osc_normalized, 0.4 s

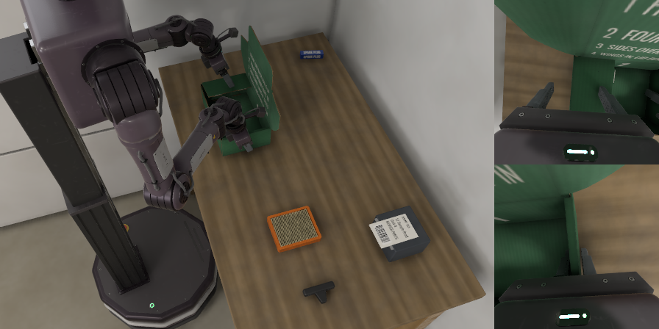R 412 -44 21, 30 -3 -95, -14 -99 -1, 18. L 450 195 116, 34 -5 -94, -14 -99 0, 87. Base. Camera 8 -861 1235, 25 51 -82, 90 -44 0

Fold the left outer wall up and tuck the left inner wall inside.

[0.000, 0.000, 0.000, 0.000, 0.000, 0.000, 0.68, 0.002, -0.010, -0.241, 0.006, 0.001, -0.005, -0.05, 0.000, 0.000, 0.000]
